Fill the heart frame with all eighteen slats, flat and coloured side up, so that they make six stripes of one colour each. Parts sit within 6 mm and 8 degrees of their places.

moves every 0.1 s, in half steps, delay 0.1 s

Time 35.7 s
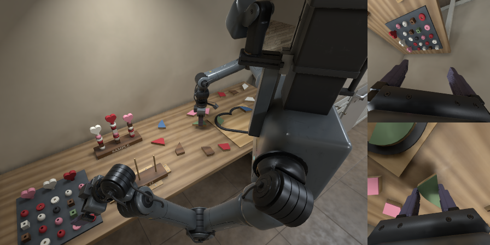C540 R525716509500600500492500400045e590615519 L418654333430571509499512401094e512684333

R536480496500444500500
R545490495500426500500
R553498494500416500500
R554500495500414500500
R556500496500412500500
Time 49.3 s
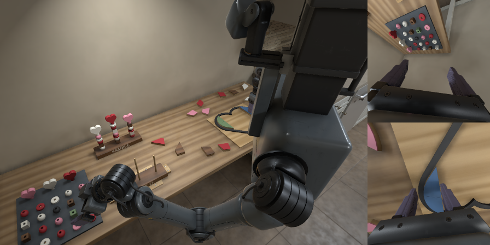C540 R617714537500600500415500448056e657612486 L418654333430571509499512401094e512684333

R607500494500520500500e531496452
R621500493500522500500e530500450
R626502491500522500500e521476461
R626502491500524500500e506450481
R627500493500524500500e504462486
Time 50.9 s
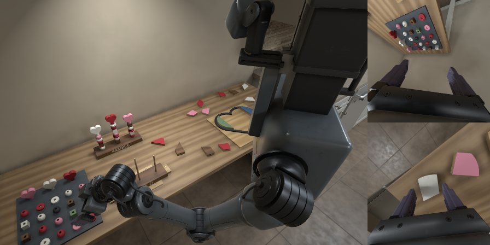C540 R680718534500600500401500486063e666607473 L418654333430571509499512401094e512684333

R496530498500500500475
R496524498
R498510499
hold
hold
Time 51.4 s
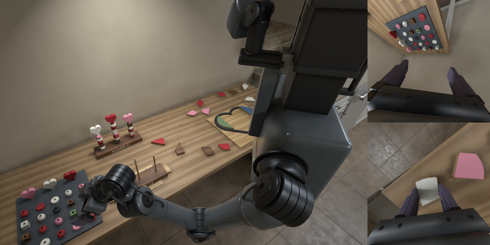C540 R679722534500600500401500486047e665610474 L418654333430571509499512401094e512684333

hold
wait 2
R500484500
R500468500
R493458501500492500500
R478458499500482500500
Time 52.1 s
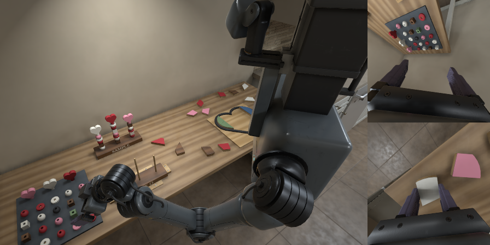C540 R679720533500600500401500486046e666608473 L418654333430571509499512401094e512684333

R456468496500460500500
R433482495500438500500
R410492496500422500500
R398498495500410500500
R394500494499404502500
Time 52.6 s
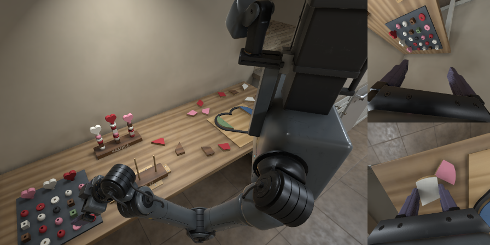C540 R665711533500600500418500443046e664597472 L418654333430571509499512401094e512684333

R392500493499404502500
R392500493500404500500e472478534
R394500494500404500500e469484537
R393500496500406500500e465486542
R393500496500406500500e461488544
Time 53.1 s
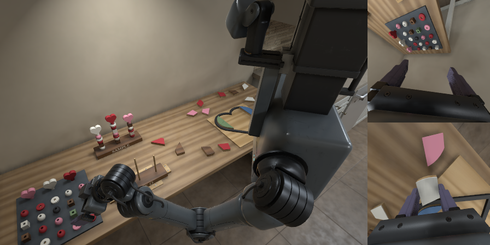C540 R635711531500600500496500400046e657590481 L418654333430571509499512401094e512684333

R394500494499404502500e459492545
R394500494499404502500e456500547
R394500494500404500500e454506548
R394500494500404500500e451514549
R394500494500404500500e452518547
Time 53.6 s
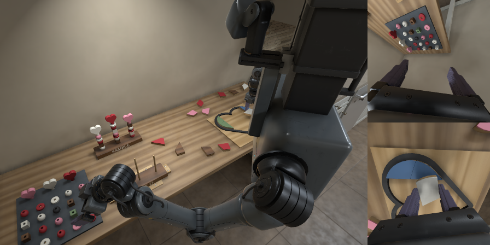C540 R605711529500600500578500437046e644588494 L418654333430571509499512401094e512684333

R394500494500406500500e450526546
R394500494502406501500
R398500495500408500500
R413504495500420500500
R430508496500438500500
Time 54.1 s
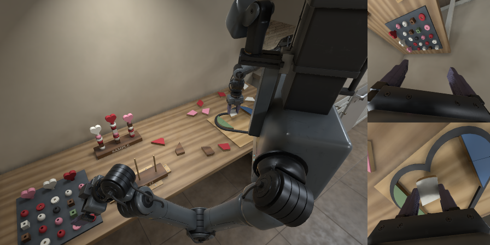C540 R576711527501600500597499523046e630596507 L418654333430571509499512401094e512684333

R458510497500462500500
R479508498499480502500
R493504501
hold
R500500500
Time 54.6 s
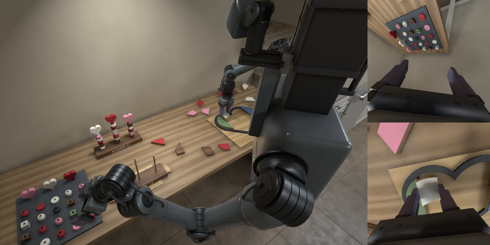C540 R565713526500600500584500554046e623601511 L418654333430571509499512401094e512684333

hold
hold
R502502501
R504504502
R504510502
R502516501501498498500
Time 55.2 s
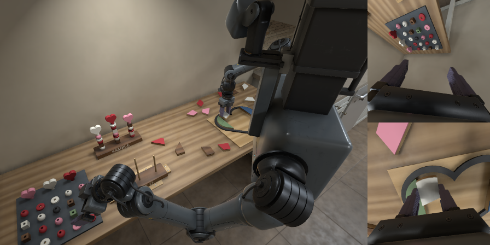C540 R565714526500600500584500554046e623601511 L418654333430571509499512401094e512684333

R500520500
R500518500
R497510501
R496504500
R494500499
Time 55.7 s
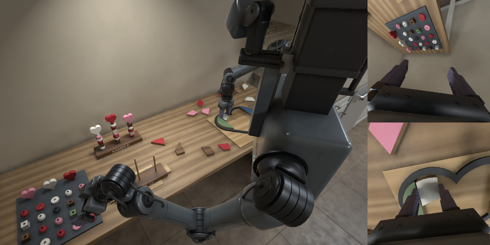C540 R565718526501600500583499555046e621603512 L418654333430571509499512401094e512684333

R496500500
hold
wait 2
R500500500500500500510
R500500500500500500509
hold
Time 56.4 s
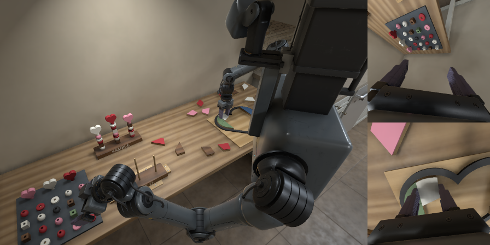C540 R565718526501600500584499555046e621603512 L418654333430571509499512401094e512684333

hold
hold
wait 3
R500490500500502500507
R502480501
R506476507500506500500
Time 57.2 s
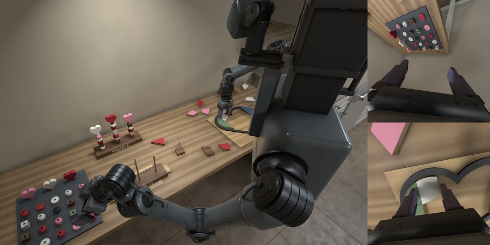C540 R565718526501600500584499554055e621603512 L418654333430571509499512401094e512684333

R513480514500516500500
R532490531500538500500
R552498551500558500500e525488487
R568500564500574500500
R576500572500586500500
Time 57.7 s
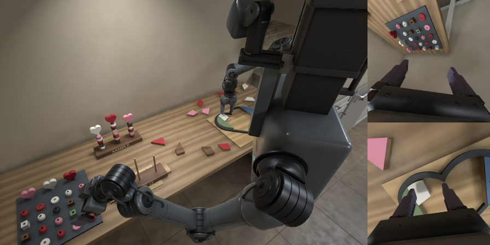C540 R572714533501600500596499529062e626600510 L418654333430571509499512401094e512684333

R581500576500590500500
R580500578500590500500
R580500578500590500500
R580498578502592501500e507514499
R580498578500590500500e500526504
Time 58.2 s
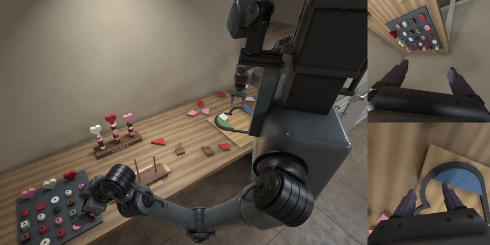C540 R593714554500600499585499447062e629598508 L418654333430571509499512401094e512684333

R581500576501590498500
R579502575501590498500
R575504573500586500500
R566510565500574500500
R554516551501560498500
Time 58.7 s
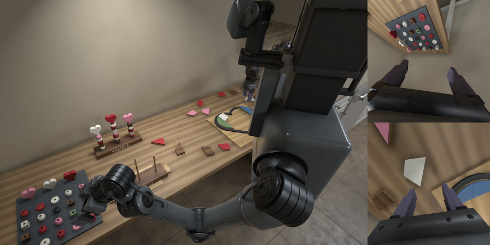C540 R615714576500600499514499401062e625607511 L418654333430571509499512401094e512684333

R534518532503538499500
R515514515503518499500
R506508507
R501502503500502500500
hold
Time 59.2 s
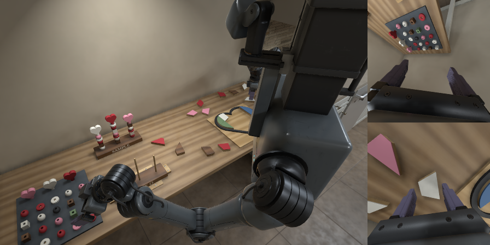C540 R623718584500600500482500402062e618614514 L418654333430571509499512401094e512684333

hold
R498516499
R499530497500498500476
R499524497
hold
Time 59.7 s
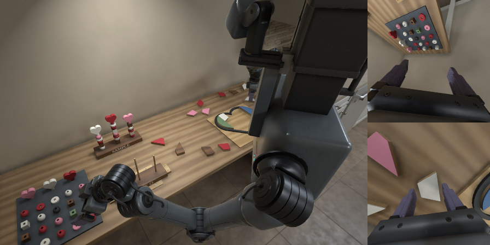C540 R623721583500600499482499402062e617615514 L418654333430571509499512401094e512684333

R500502500
hold
hold
R500500500
hold
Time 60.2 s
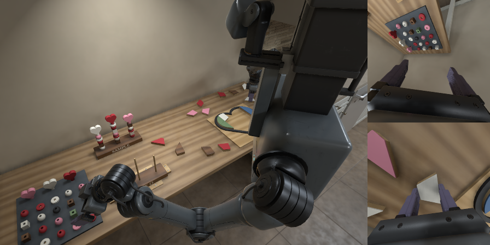C540 R623722583500600499482499402046e617615514 L418654333430571509499512401094e512684333

hold
R500484500
R498468499
R496460494500494500500
R488460482500482500500
R472468460500462500500
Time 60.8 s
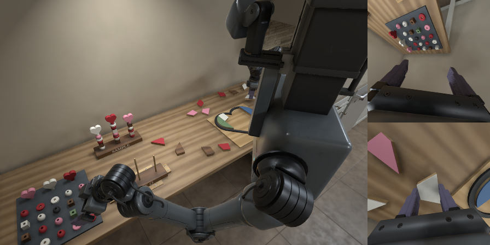C540 R622715582500600500486500401046e620612513 L418654333430571509499512401094e512684333

R456480440500442500500
R444490422500426500500e547458472
R436498412498416499500e540466473
R432500406498410499500
R430500405499408502500
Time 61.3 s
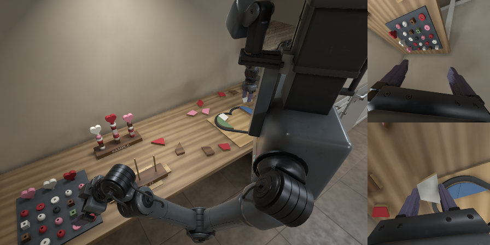C540 R608711563501600500549500413046e632600506 L418654333430571509499512401094e512684333

R430502405499410502500
R432502406498410499500
R432500406498410499500e499486497
R432500406497410501500e498492499
R432500406499410502500e489500506
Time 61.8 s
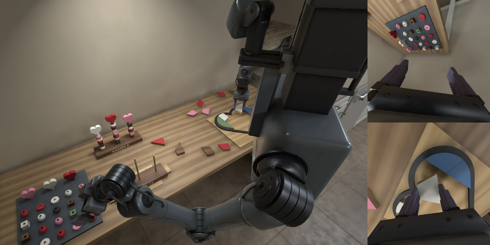C540 R589711536501600501598499483046e635593503 L418654333430571509499512401094e512684333

R435502409500412500500
R444504422500426500500
R457508438498442499500
R473508462498462499500
R486508481499482502500
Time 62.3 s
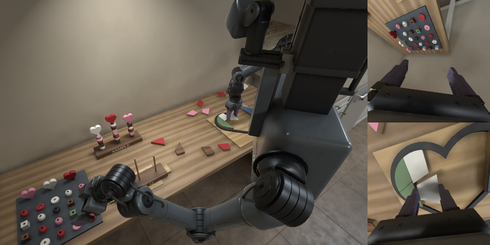C540 R574713515501600500586499550046e630594506 L418654333430571509499512401094e512684333

R496506494499494502500
R498502499
hold
hold
R500502500
R500504500
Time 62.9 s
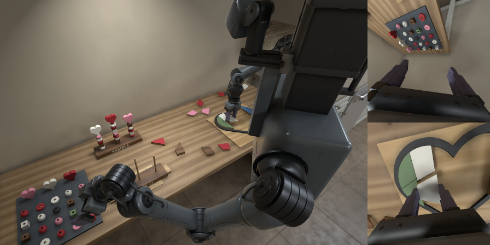C540 R573713513500600500584500555046e629595507 L418654333430571509499512401094e512684333

R500510500
R500518500
R502520501
R502516501
R497510501
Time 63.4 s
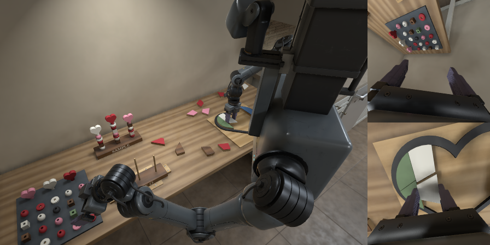C540 R573717513500600500584500555046e628597508 L418654333430571509499512401094e512684333

R496506500
R496502500
hold
hold
R500500500500500500510
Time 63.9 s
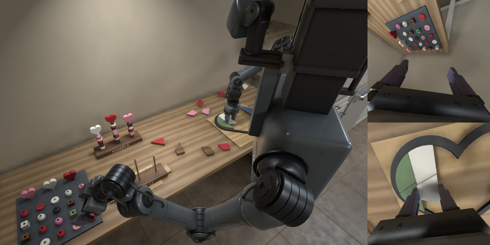C540 R573719514500600500584500555046e626598509 L418654333430571509499512401094e512684333

R500500500501500498509
hold
hold
hold
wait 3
R500488500500500500507
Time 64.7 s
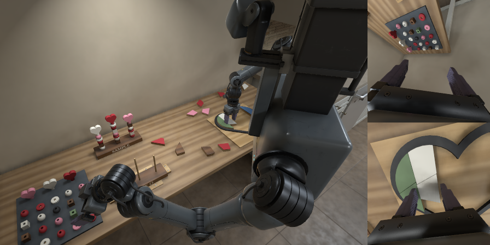C540 R573719514501600500584499555055e626598509 L418654333430571509499512401094e512684333

R500478500
R492478494
R478482484
R452490469499502502500
R427498451499506502500
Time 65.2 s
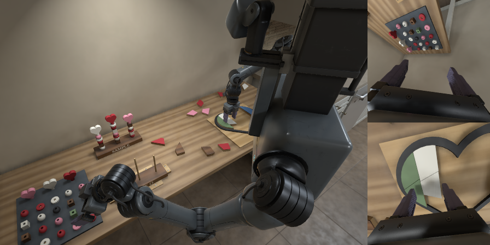C540 R570714512501600500584499554062e627597509 L418654333430571509499512401094e512684333

R408500435500508500500
R394500427501506498500
R390500422500506500500
R390502422500508500500
R390502422500508500500
